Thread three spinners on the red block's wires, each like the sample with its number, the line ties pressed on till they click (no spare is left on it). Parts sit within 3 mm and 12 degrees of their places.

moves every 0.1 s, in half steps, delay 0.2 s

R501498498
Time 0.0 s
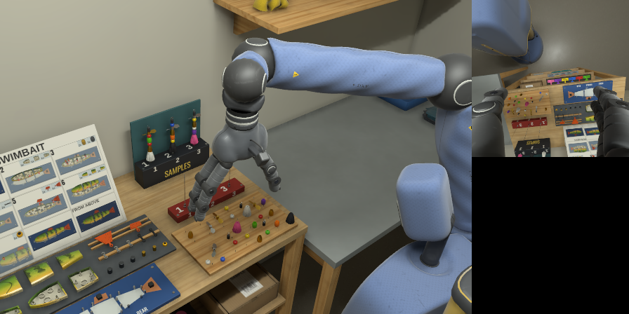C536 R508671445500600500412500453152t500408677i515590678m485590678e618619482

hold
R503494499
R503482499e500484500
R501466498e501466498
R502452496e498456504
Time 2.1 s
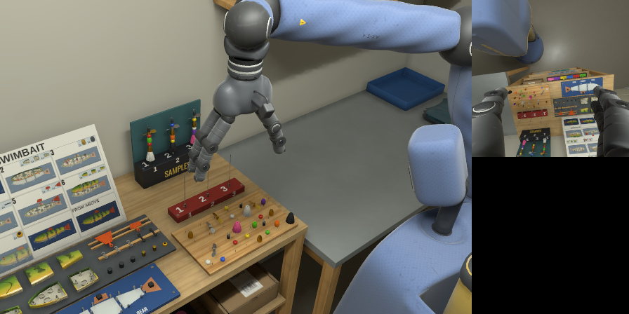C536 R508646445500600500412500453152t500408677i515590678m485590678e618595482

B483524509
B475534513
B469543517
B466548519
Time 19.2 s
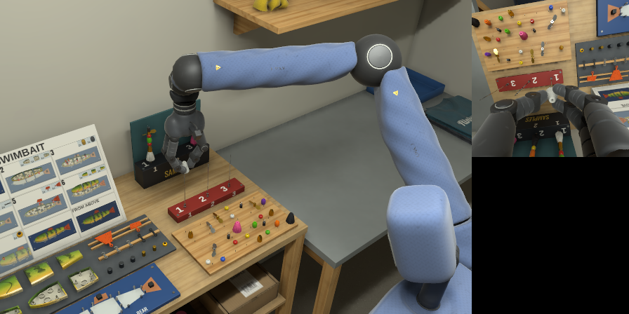C536 R474718535500600501411500455007t500484676i515513678m485514678e585623513

R499502497
R499508497
R499510497
R499508497
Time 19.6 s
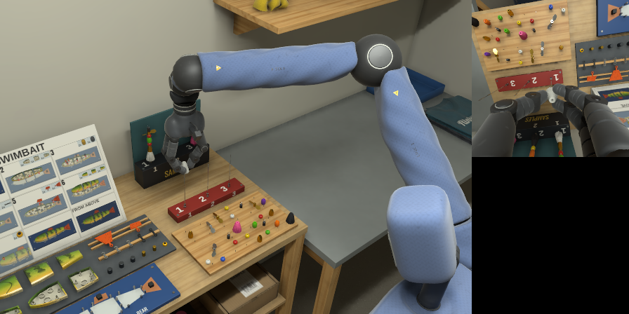C536 R474719535500600501411500455007t500484676i515513678m485514678e586624513

R500506496
R500508496
R501508498
R501508498
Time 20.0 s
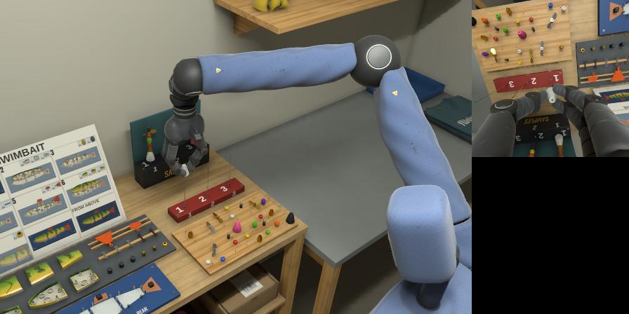C536 R473721534500600501411500454007t500484676i515513678m485514678e585625514

hold
hold
hold
R499508497
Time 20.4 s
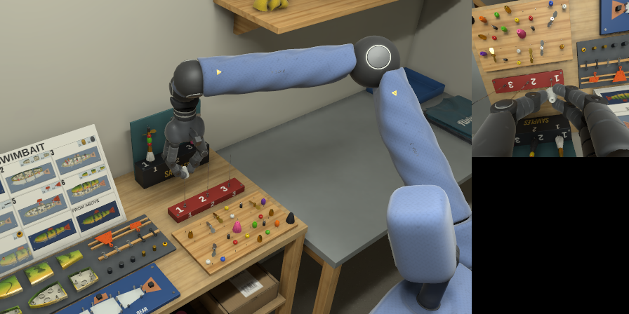C536 R474722535500600501411500454007t500484676i515513678m485514678e586625515

R499522497
R499540497e490518515
R499552497
R500560496500500500500
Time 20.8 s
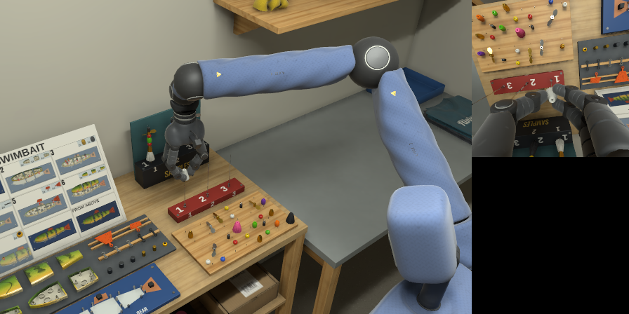C536 R474726535500600501411500455007t500484676i515513678m485514678e585627517

R502564496t500508497i500496499
R499564497
R500560496500500500500e487532525
R500548496e488524519
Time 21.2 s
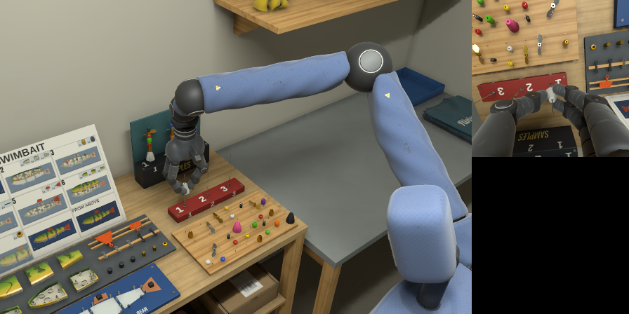C536 R474739535500600501411500455007t500484676i515513678m485514678e585632522

R500534496t500506498i500496499m500495499
R499516497t500502499i500499499m500498499
R499504497t500499500i500501500m500501500
Rt500498500i500502500m500502500
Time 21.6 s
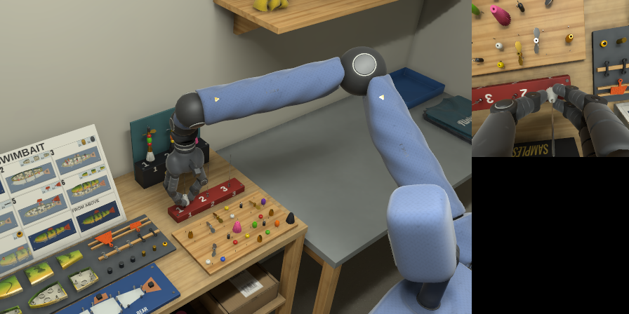C536 R474749535500600500411500455007t500484677i515513678m485514678e583637526

Rt500497500i500504500m500503500
Rt500496500i500505500m500504500
Rt500494500i500507500m500507500
hold
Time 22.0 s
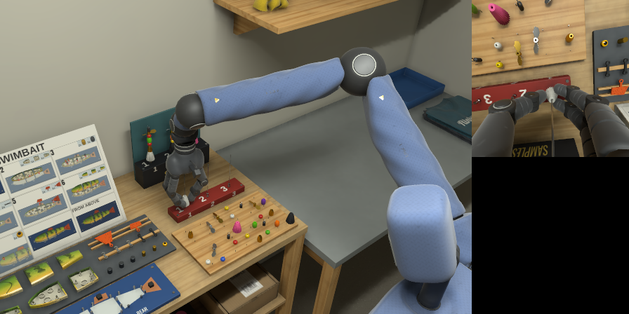C536 R473750535500600500411500455012t500481677i515516678m485516678e583637527

hold
hold
hold
hold
R502486496
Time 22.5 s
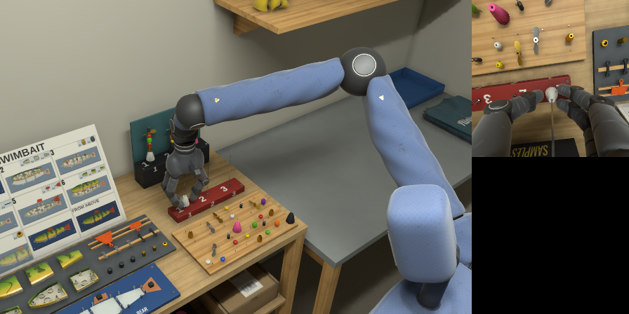C536 R473750535500600500411500455024t500476677i515522678m485523678e583638527

R503474495
R504460487
R510454476
R524462452e521476488
R543478432e534478499
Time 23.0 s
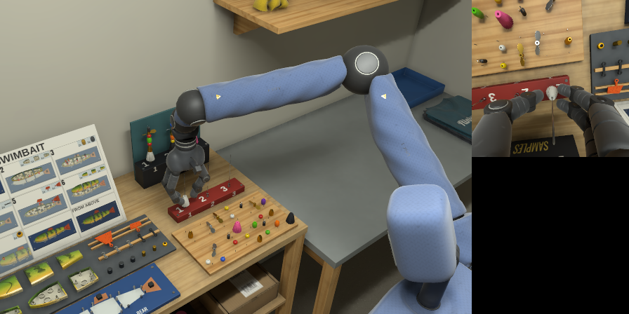C536 R474745534500600500411500455024t500476677i515522678m485523678e584635526

R563490437e551484514
R581498458e567490527
R596504483e581494534
R603506500e587498537
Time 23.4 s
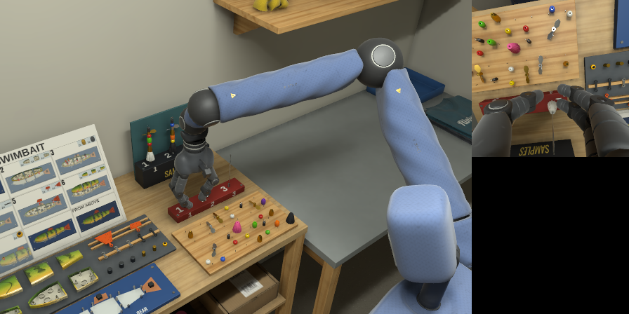C536 R483740522500600501411500455024t500476677i515522678m485523678e593630525

R604506507e590502534
R603504509e592502530
R603504509e593504529
R606506508e595506525
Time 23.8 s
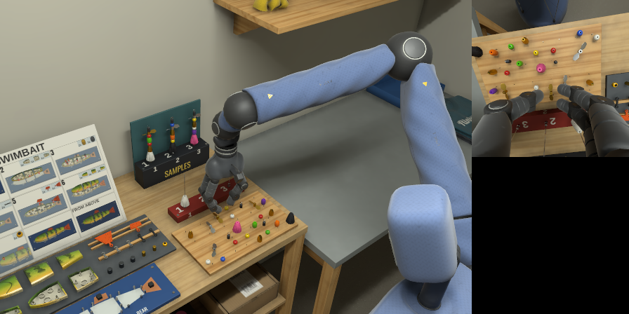C536 R504741521499600501411500455024t500476677i515522678m485523678e613628532

R606506508e595508521
R605504510e597508517
R605506510e598512513
R601508508e597516511
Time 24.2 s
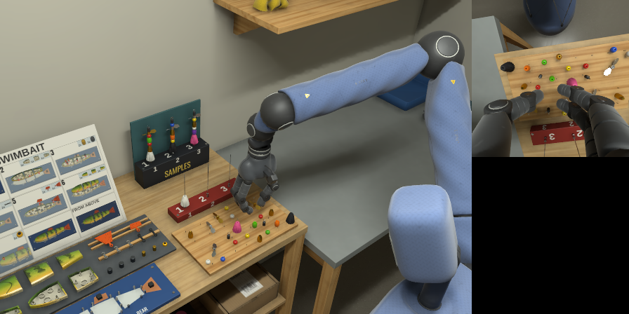C536 R527743524499600501411500455024t500476677i515522678m485523678e634629537

R589510506e584518511
R572514504e564518510
R541522503e532516512
R514524498e507516513
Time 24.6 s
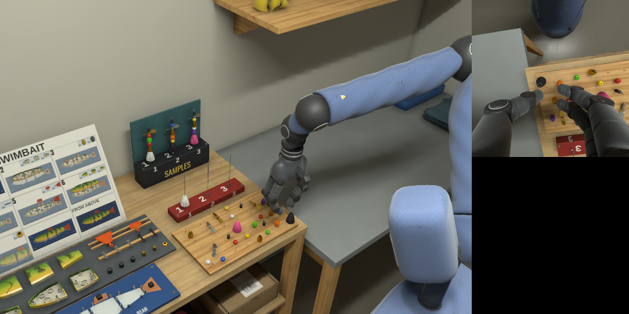C536 R548745526499600501411499455024t500476677i515522678m485523678e655632539

R499516497e496510509
hold
hold
hold
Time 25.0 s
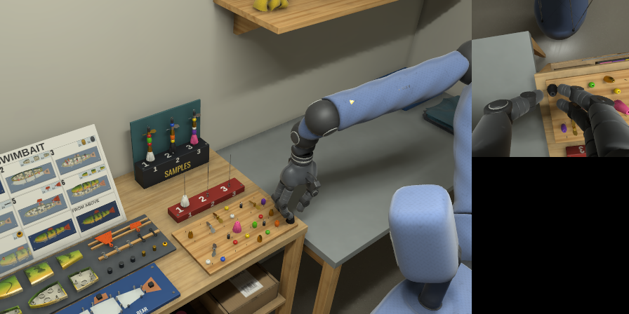C536 R554750527500600501411500455024t500476677i515522678m485523678e659634541

R499504497
R497512496
R497518496
R499520497
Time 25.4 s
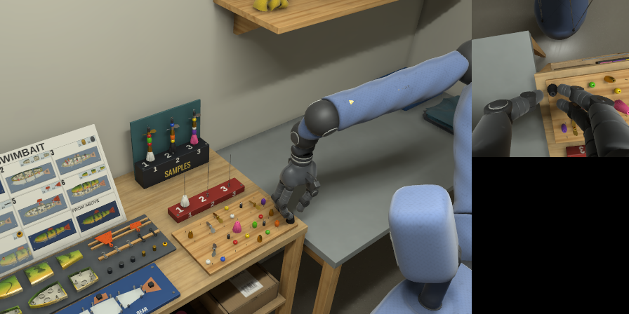C536 R554750527500600501411500455024t500476677i515522678m485523678e659634541

R500516496
R500510496
hold
hold
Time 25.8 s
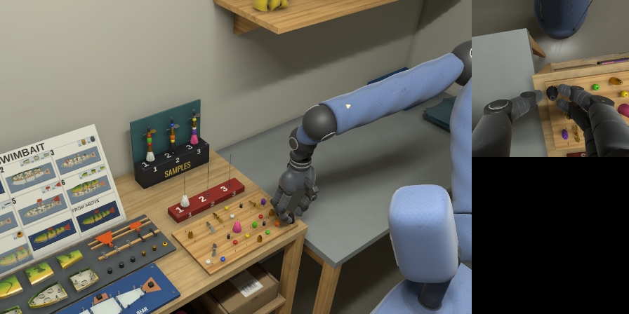C536 R554754527500600501411500455024t500476677i515522678m485523678e658636543

R501498498t500505500i500496500m500495500
Ri500495500m500494500
Rt500505500i500495500m500494500
Rt500505500i500495500m500494500
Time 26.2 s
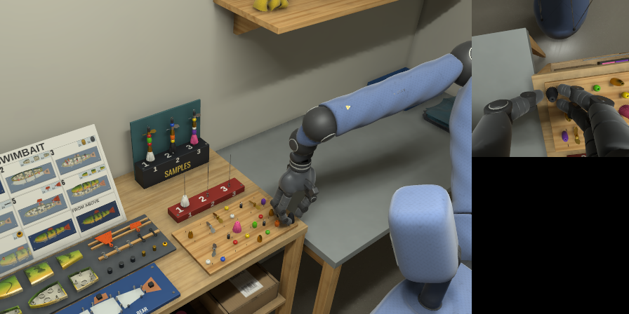C536 R554755526500600501411500455023t500477677i515522678m485522678e658637543

Rt500505500i500495500m500498500
Rt500505500i500499500
Rt500501499i500499499m500498499
Rt500504498i500497499m500495498
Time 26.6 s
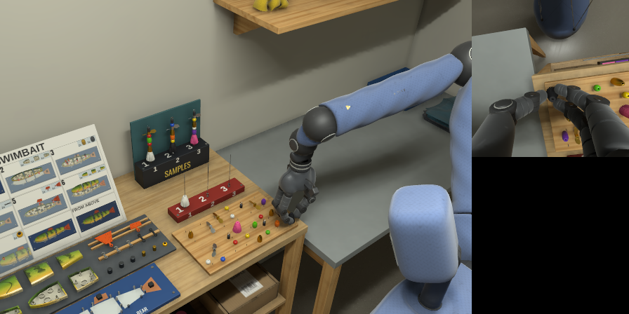C536 R554755527500600501411500455010t500483677i515516678m485516679e658637543

Rt500506497i500495498m500493498
Rt500504498i500497499m500495498
hold
Rt500504498i500498499m500495498
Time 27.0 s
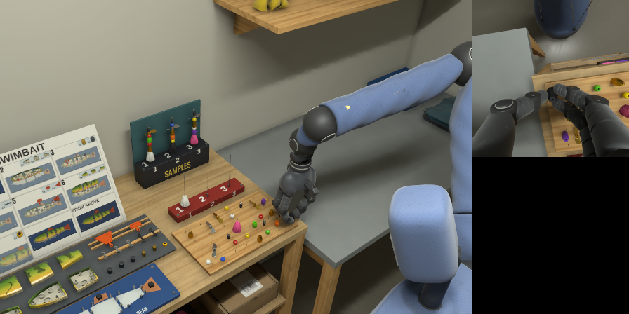C536 R554755527500600501411500455007t500485676i515514678m485515678e658637543

hold
hold
hold
hold
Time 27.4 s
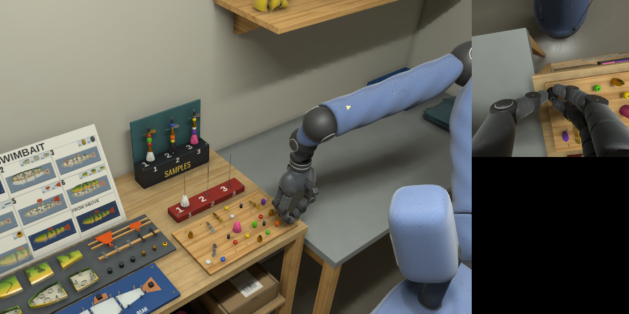C536 R554755527500600501411500455006t500485676i515513677m485515678e658637543

hold
R499494497
R499490497
R499484497
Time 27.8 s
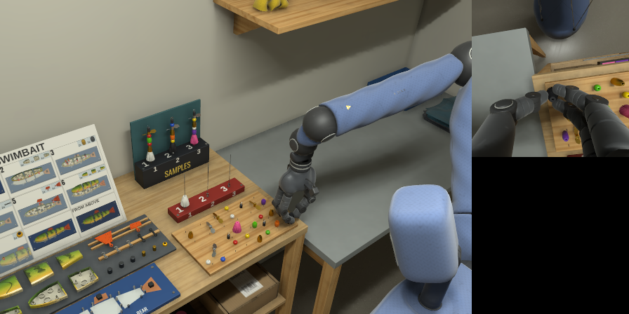C536 R554755527500600501411500455006t500485676i515513677m485514678e658637543

R496478498
R483462503t500502500i500499500m500498500e496484487
R467446508t500500501i500501500e483474480
R443440516t500500501i500500501e461472480
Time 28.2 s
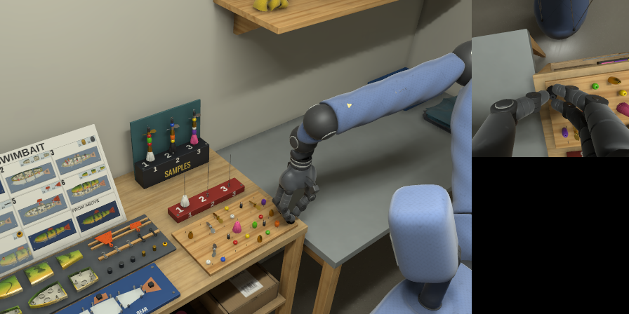C536 R554753527500600501411500455002t500487675i515512677m485511677e658636543

R427444522t500497502i500502502m500501501e443476485
R448466514t500503501i500498501m500497501e458488490
R480488504i500496501
Rt500505500i500495500m500495500
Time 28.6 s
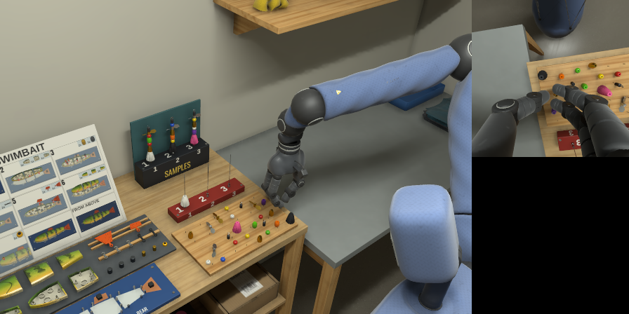C536 R543741530500600500411500455003t500487676i515513678m485511677e650630538

R502498496500500500500i500495500
Rt500502499i500498499m500498499
R505504494t500499499i500502499m500501499
R517510493501500503500t500492500i500508500m500508500
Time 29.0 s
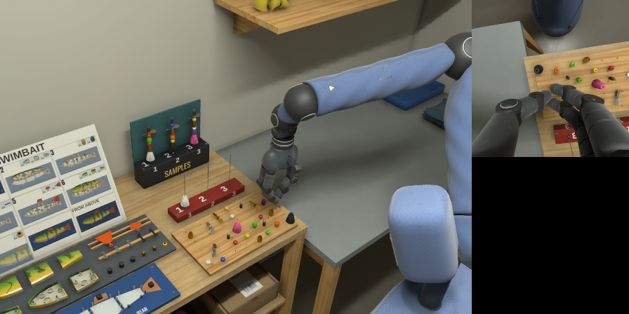C536 R540740531500600500411500455000t500491677i515509678m485507678e648629537

R538522486t500486501i500513501m500514501
R557534479500500500500t500487501i500512501m500514501
R555536479i500508500
R542528483e531516509
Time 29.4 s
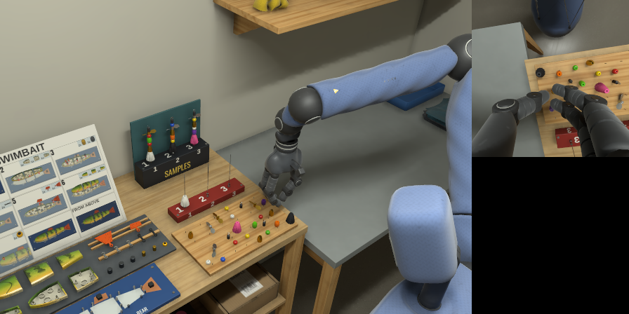C536 R544743530499600501411500455007t500484676i515515678m485513678e652631539

R523514489
R508504493
hold
hold
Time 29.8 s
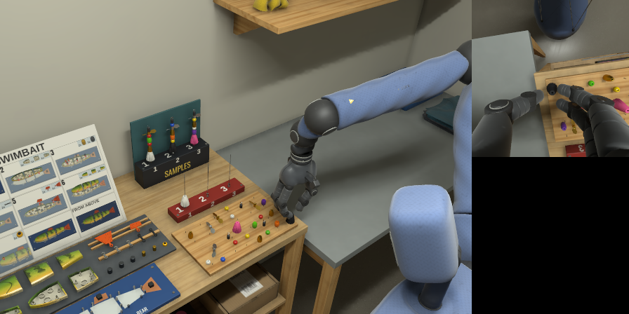C536 R554749527500600501411500455023t500477677i515522678m485522678e659634541

hold
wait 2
R501496498
hold
hold
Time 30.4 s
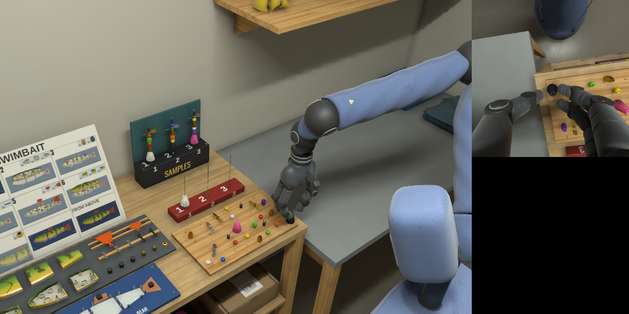C536 R554749527500600500411500455023t500477677i515522678m485522678e659634541

R501506498
R501514498
R499522497
R499524497
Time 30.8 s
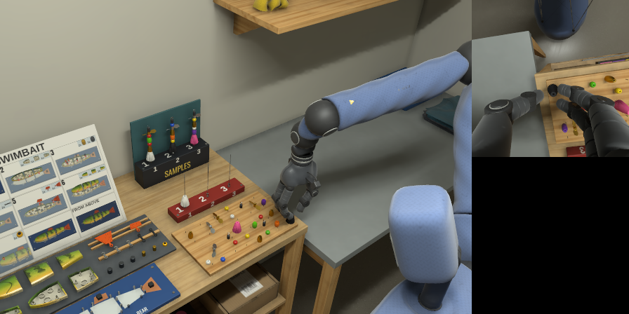C536 R554750527500600500411500455023t500477677i515522678m485522678e660635541

R499520497
R499512497
hold
R502500496
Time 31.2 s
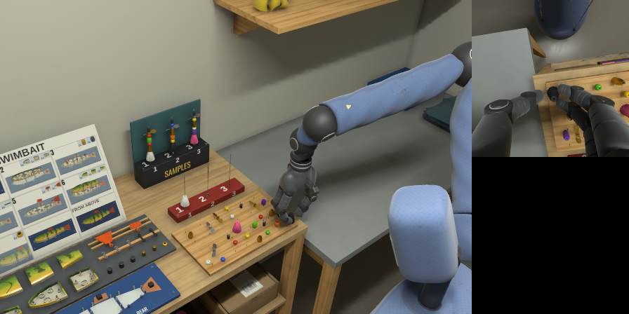C536 R554755527500600500411500455023t500477677i515522678m485522678e658637544

Rt500505500i500496500m500495500
R499498497t500506500i500495500m500494500
Rt500506500i500495500m500494500
Rt500506500i500495500m500500499
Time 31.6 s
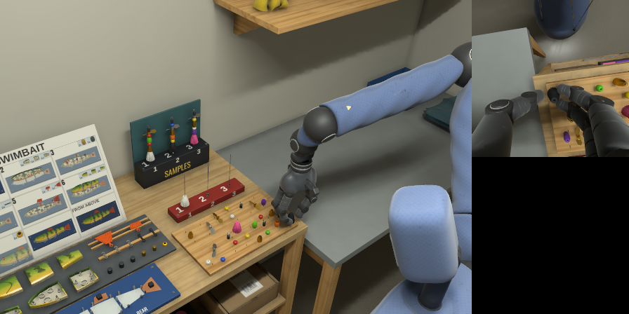C536 R554756527500600500411500455019t500479677i515521678m485521679e658638544

Rt500506500i500501500
Rt500506500i500501500
Rt500502498i500497499m500496499
Rt500503497i500494498m500493498
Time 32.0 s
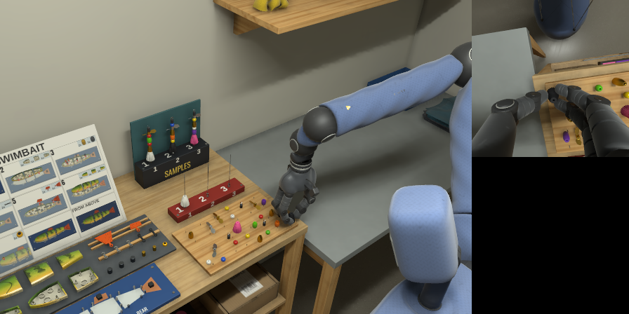C536 R554756527500600500411500455011t500485677i515518678m485519678e658638544

Rt500502498m500493499
Ri500497499m500496499
Rt500503499m500496499
Rt500504499i500498500
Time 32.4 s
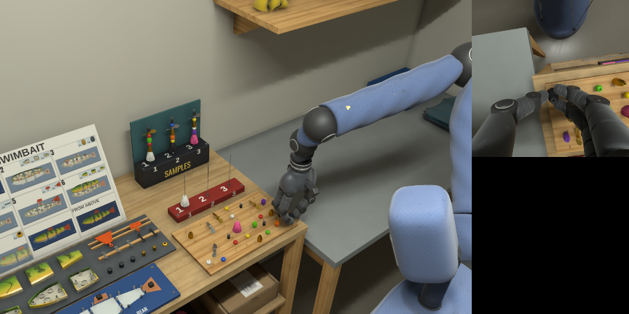C536 R554756527500600500411500455008t500486676i515515677m485517678e658638544

Rt500505498m500495498
Rt500506498i500497499m500494498
hold
hold
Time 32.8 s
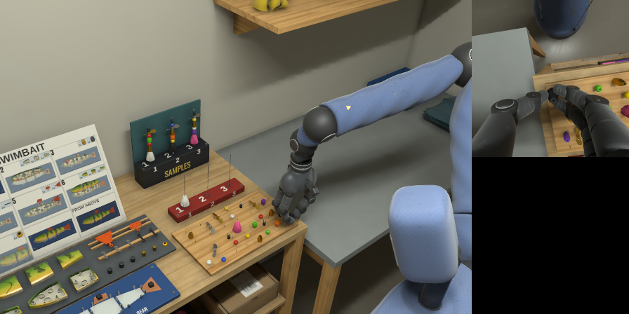C536 R554756527500600500411500455008t500486676i515514677m485517678e658638544

Rt500505498i500499500m500495499
hold
Rt500506497i500498499m500494498
hold
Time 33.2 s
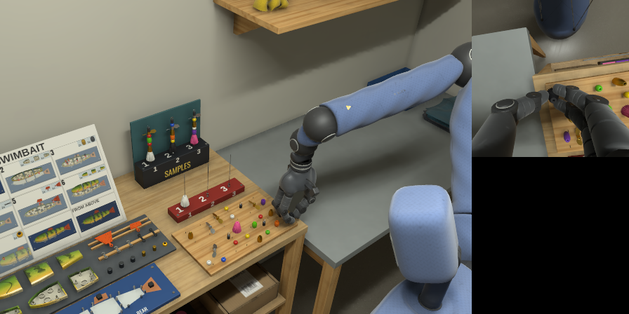C536 R554756527500600500411500455007t500486676i515513677m485517678e658638544

hold
Rt500506498
hold
hold
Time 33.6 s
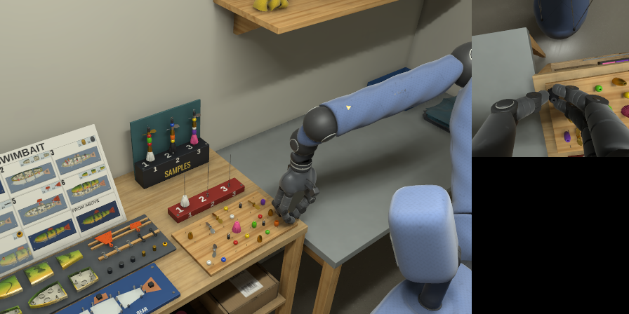C536 R554756527500600500411500455006t500487675i515513676m485517678e658638544

hold
hold
hold
hold
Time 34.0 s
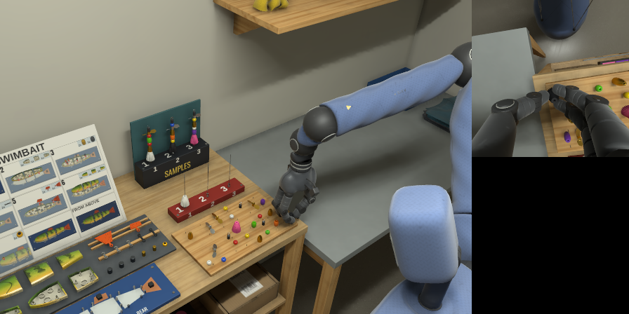C536 R554756527500600500411500455006t500487676i515513676m485517678e658638544

hold
hold
hold
hold
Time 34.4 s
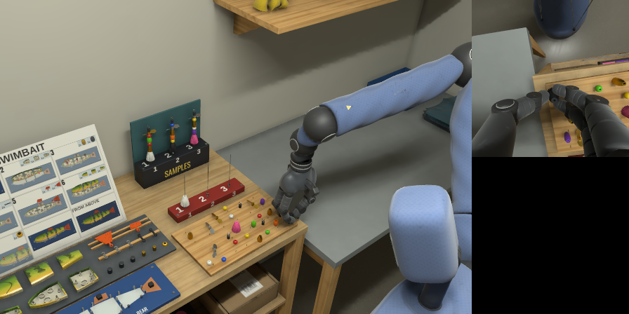C536 R554756527500600500411500455006t500487676i515513676m485517678e658638544

hold
hold
hold
hold
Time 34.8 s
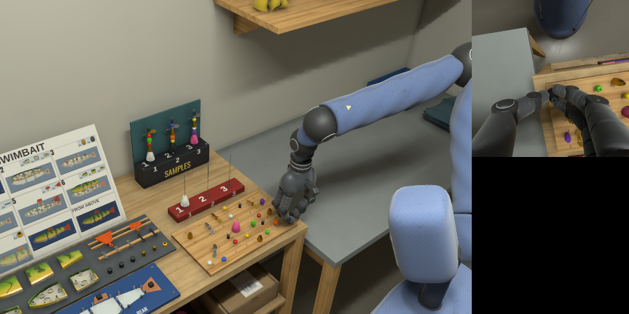C536 R554756527500600500411500455006t500487676i515513676m485517678e658638544

hold
hold
hold
hold
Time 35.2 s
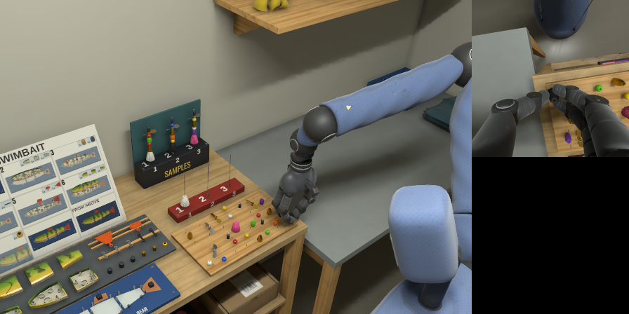C536 R554756527500600500411500455005t500487676i515513676m485517678e658638544

Rm500493498
hold
hold
hold
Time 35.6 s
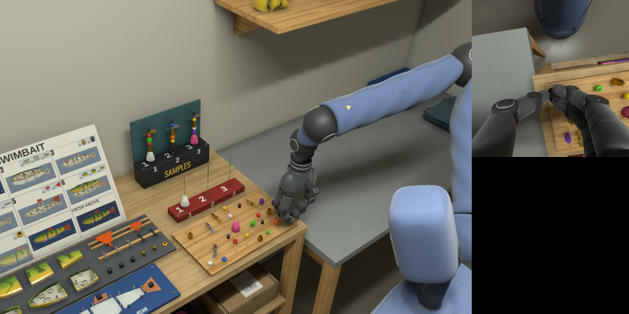C536 R554756527500600500411500455006t500487676i515513676m485518678e658638544

hold
hold
R499496497
R499494497
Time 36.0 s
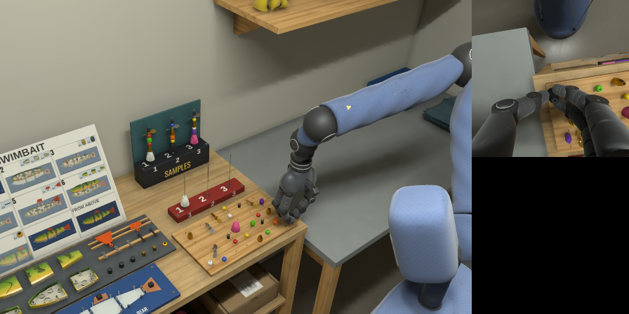C536 R554756527500600500411500455006t500487676i515513676m485518678e658638544

R499488497t500505498i500499500m500494498
R499484497t500503499i500500501e507494495
R499480497e508492493
R499478497m500495498e507494495
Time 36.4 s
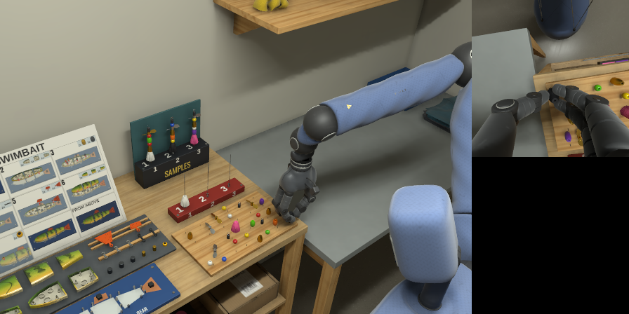C536 R554754527500600500411500455006t500487676i515513676m485518678e658637544

Re505498498
R499494497
hold
hold
